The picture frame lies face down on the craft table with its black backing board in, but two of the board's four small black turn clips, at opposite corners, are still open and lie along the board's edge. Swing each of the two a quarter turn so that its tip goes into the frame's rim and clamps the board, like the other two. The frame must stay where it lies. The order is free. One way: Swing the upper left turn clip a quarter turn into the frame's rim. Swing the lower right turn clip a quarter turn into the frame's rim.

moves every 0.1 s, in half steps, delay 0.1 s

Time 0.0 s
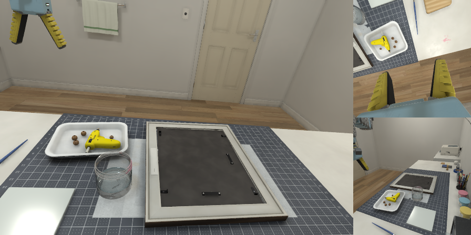C529 R407536409500600500400500494092e450460445

hold
B500505500
B500518500
B500532500
B500537500
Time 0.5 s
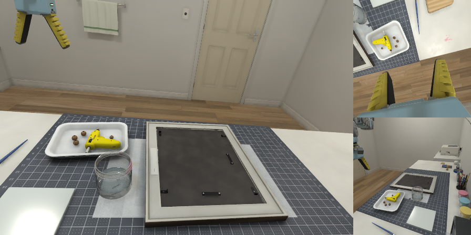C529 R411536409500600500400500494092e453460445

B500531500
B500515500
hold
hold
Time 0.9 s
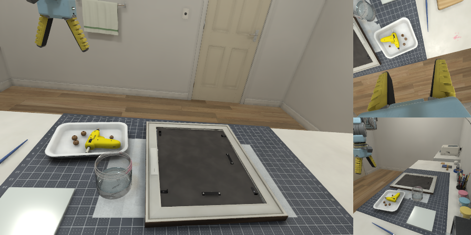C529 R422537410500600500400500493092e465460446

hold
hold
hold
hold
R509500493500498500482e496474499
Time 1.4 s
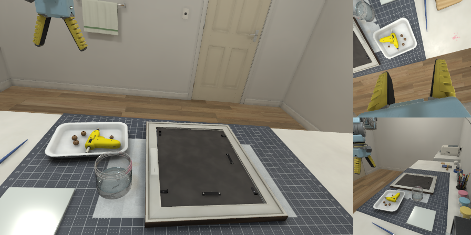C529 R421536410500600500400500494092e465460446

R517500494500496500500
R520500497500496500500
R525500494500494500500e501466504
R545506489501490498500e509478505
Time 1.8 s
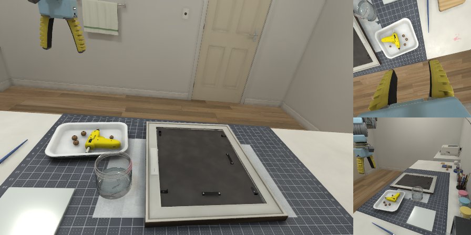C529 R425537409500600500400500491074e464452445

R562512487499486497500e521478501
R574518484499484496500e527494501
R573526493501486496500e529520508
R574532489501484496500e530538517
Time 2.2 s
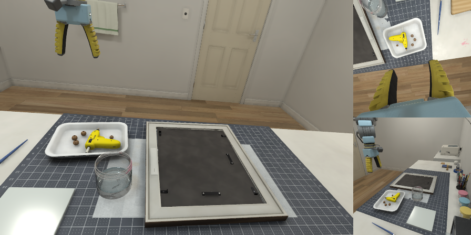C529 R437539406501600501402501482074e469448445

R576540490499484496500e529554526
R576546490499484496500e530558522
R575554493499484497500e535544509
R573558493499484497500e536538496
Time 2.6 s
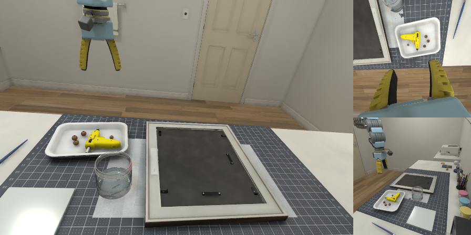C529 R453548404502600502405503470074e476458449

R571566498500484496500e532536493
R573572499499484496500e533542491
R569576504499484497500
R556568504498488499500e530532488
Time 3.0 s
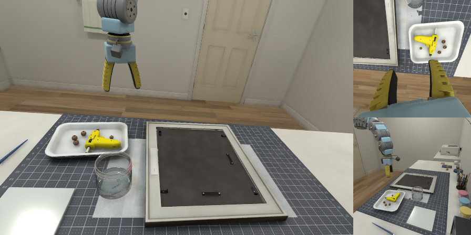C529 R469562404504600503409505459074e484466447

R537552503500492500500e524512475
R532544501500492500500e520516473
R533544504500492500500
R535548504500492500500
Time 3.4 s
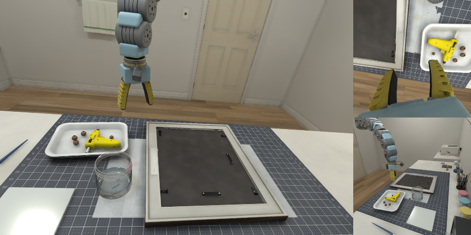C529 R479576404505600503413506452074e489472443

R534552506500492500500
R536556507499492497500
R534556506499492497500
R534556506500492500500
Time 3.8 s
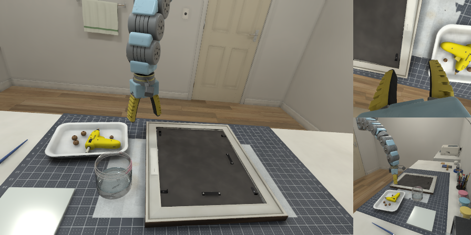C529 R487587406506600504416507447074e493480441

R531556507500492500500
R522536504500494500500
R506512500
hold
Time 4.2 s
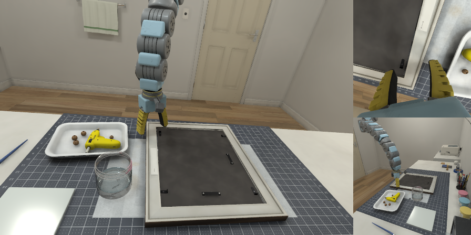C529 R494598407507600505419508442074e496489439

hold
hold
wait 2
R499498497
hold
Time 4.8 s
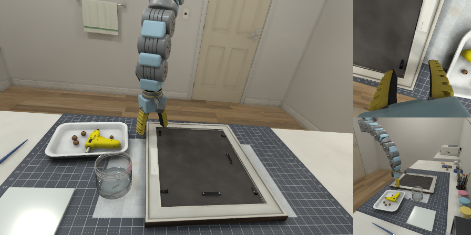C529 R493598407506600504419507442074e496489439

hold
hold
R500502500
R501506503
R501510503
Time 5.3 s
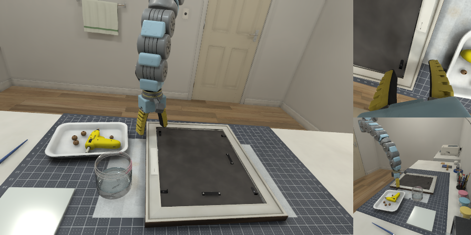C529 R493598406506600504419507442074e496489439

R501512503500498500500
R503512503
R503510503
R501510503
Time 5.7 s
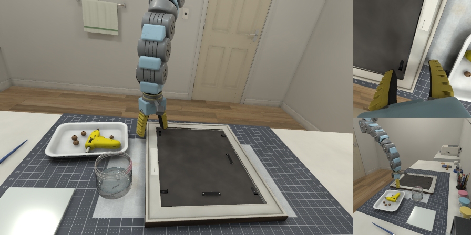C529 R493601407506600504420507441074e496491439

R499510502
R499510502
R500508500
R502508501
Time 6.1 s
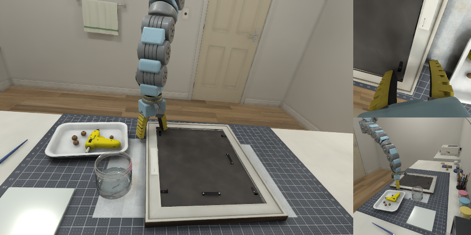C529 R493603407506600504419507441074e496493439

R502510501
R500510500
R500500500
hold
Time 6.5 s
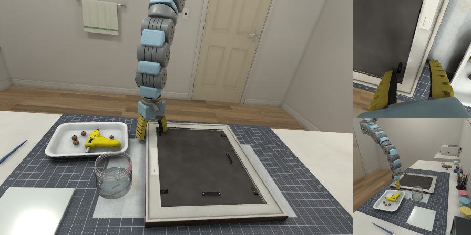C529 R493604407506600505420508441074e496495439

hold
hold
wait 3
R500502500
R500504500499498502466
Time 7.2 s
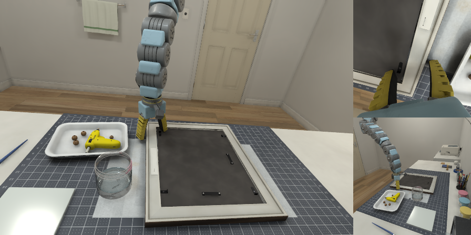C529 R493604407506600504420507441074e496494439

R501504503
R502504505
R499506504
hold
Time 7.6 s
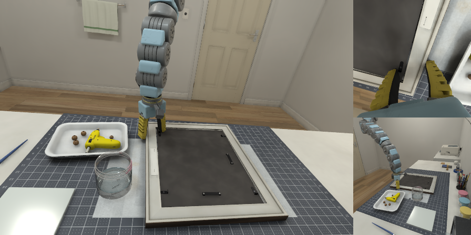C529 R493603407506600504420507441062e496494439

hold
hold
hold
hold
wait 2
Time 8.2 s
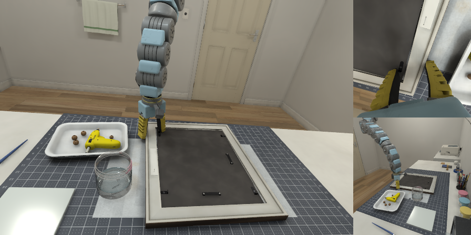C529 R493603407506600504420507441061e496494439

hold
hold
hold
hold
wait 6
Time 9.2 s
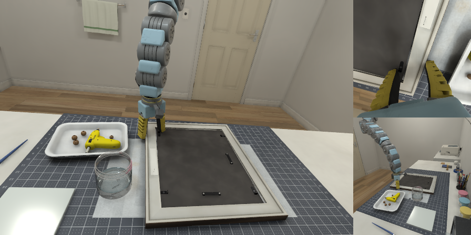C529 R493603407506600504420507441061e496494439

hold
hold
hold
hold
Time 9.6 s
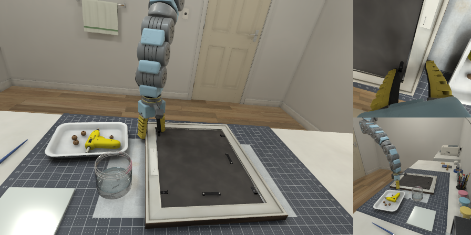C529 R493603407506600504420507441061e496494439

hold
hold
hold
hold
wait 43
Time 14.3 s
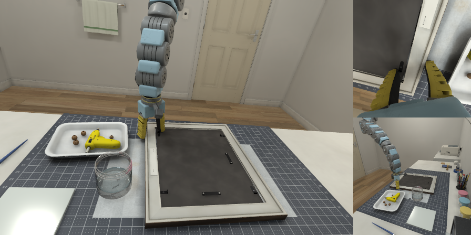C529 R492603407505600504419507441060e496494439

hold
hold
hold
hold
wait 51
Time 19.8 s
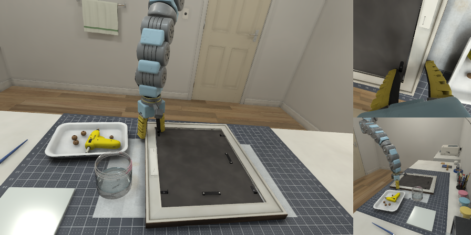C529 R492603407505600504419507441060e496494439

hold
hold
hold
hold
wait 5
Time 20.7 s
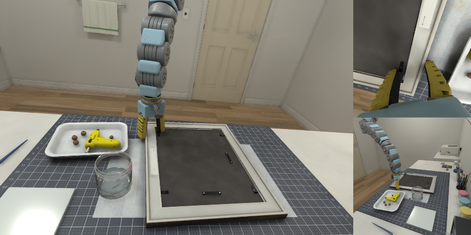C529 R492603407505600504419506442059e496493439

hold
hold
hold
hold
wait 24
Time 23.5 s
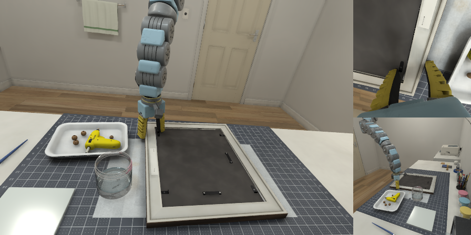C529 R492603407505600504419506442059e496493439

hold
hold
hold
hold
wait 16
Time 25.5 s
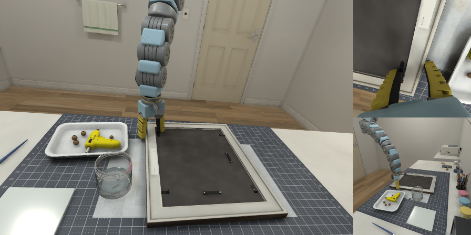C529 R492603407505600504419506442058e496493439

hold
hold
hold
hold
hold
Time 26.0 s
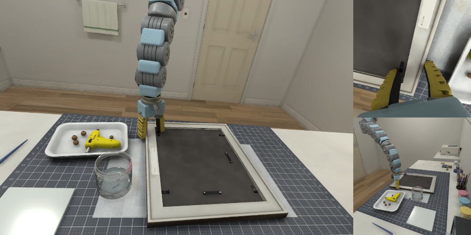C529 R492603407506600504419507442057e496494439

hold
hold
hold
hold
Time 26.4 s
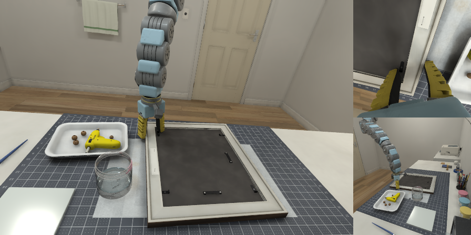C529 R492603407505600504419507441057e496494439

hold
hold
hold
hold
hold
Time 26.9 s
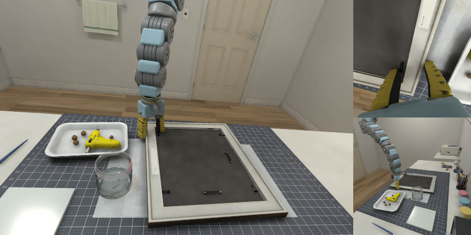C529 R492603407505600504420507441057e496494439

hold
hold
hold
hold
hold
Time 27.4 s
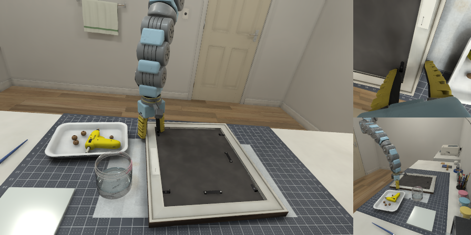C529 R492603407505600504420507441057e496494439

hold
hold
hold
hold
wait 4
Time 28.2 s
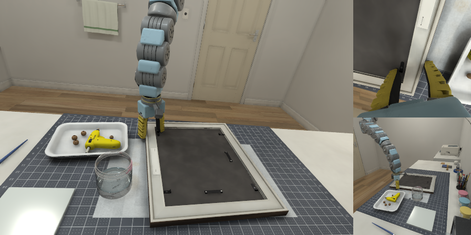C529 R492603407506600504420507441056e496494439

hold
hold
hold
hold
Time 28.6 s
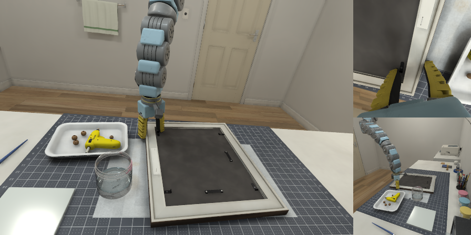C529 R492603407506600504420507441056e496494439

R509504505500500500510
R509500505500500500517
R506496502
R501486498
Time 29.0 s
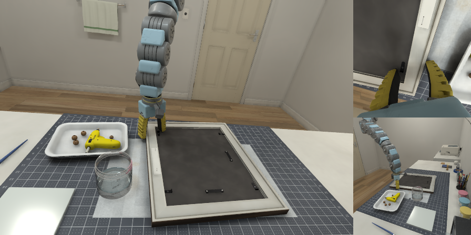C529 R493603408506600505420508441068e496493439

R498470499
R499456497497500501505
R508456484
R523468472
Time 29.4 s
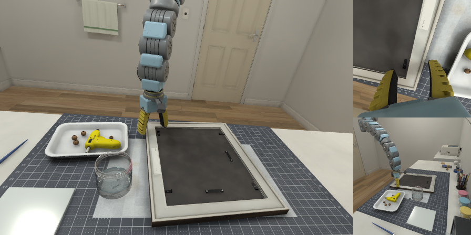C529 R493597408505600503420506441074e497487439

R539466457500498500500
R545456446499498502500
R552452440
R554454441497500503500e549466465
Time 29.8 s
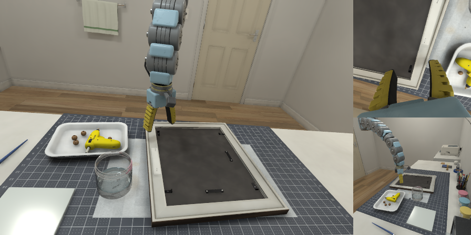C529 R501589399504600503420505440074e503481435

R556456446e551464459
R560454447499498502500e551470461
R560454447499498502500
R563456451497500501500
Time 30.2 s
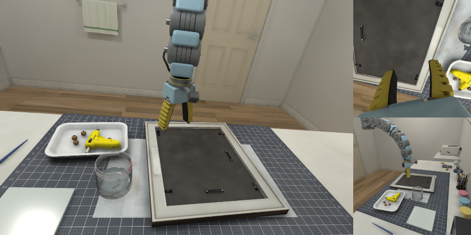C529 R513578387502600501421502439074e514473427

R565456451497500503500
R567456452
R571456451499498502500
R572458456499498502500
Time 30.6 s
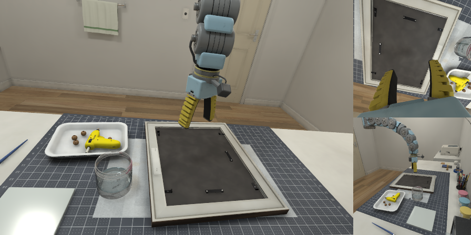C529 R528568376500600500421499439074e525468421

R572458460497498501500
R575458459497500503500
R578460461499500504500
R581460464499498502500
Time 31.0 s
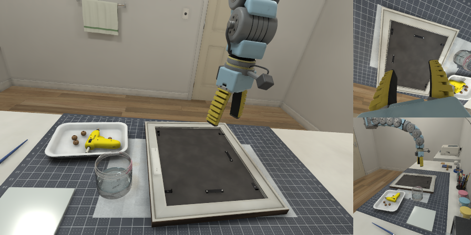C529 R544558366498600498421497438074e537464416

R581460466497498501500
R580458468497500503500
R584460473
R582462473497498503500
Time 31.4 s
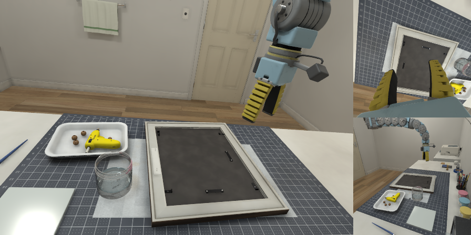C529 R562549359496600497422495438074e551462412

R570468479
R554478488
R528488493
hold
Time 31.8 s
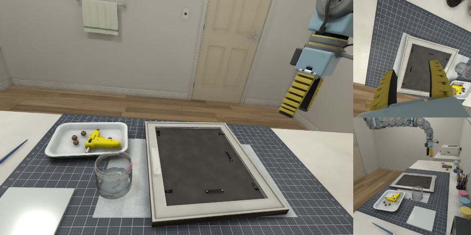C529 R577542354495600495422493437074e563460409

hold
hold
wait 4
R502502501
hold
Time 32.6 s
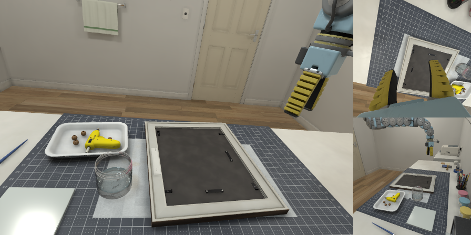C529 R578542354495600495422493437074e564460409

R500500500
hold
R500502500
R500510500e502514501
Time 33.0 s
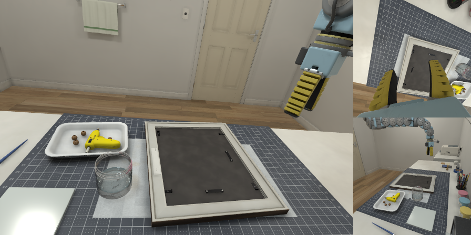C529 R578542354495600495422493437074e564461409

R500520500
R499530502e502530501
R501536498e502540501
R501548503e504544501
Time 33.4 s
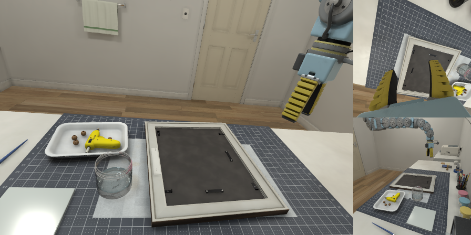C529 R578546354495600495422493437074e564465409

R500546500e502540501
R498546499e500546500
R499542497e500546500
R500544500e499550502
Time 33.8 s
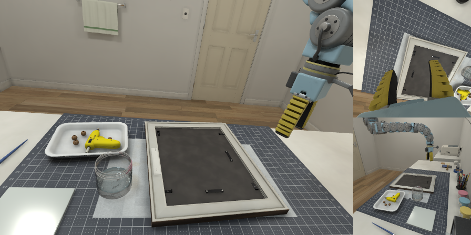C529 R578556354495600495422493437074e564475409

R500536500e501536503
R499538502e502532501
R500540500e502538501
R500546500e502548501
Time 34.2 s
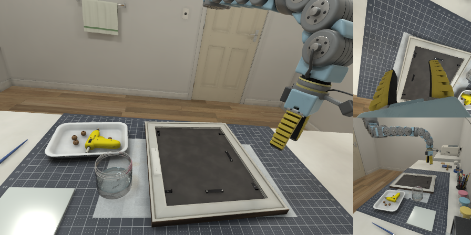C529 R578565354494600495422493437074e564483409

R501546498e502548501
R500544500e501544503
R499542502e501542503
R500544500e501544503
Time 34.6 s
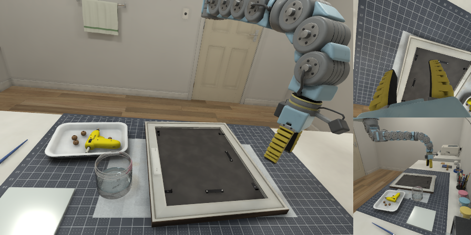C529 R578575354495600495422493437074e564494409

R500546500e502546501
R500544500e502544501
R498542499e501544503
R500544500e501546503
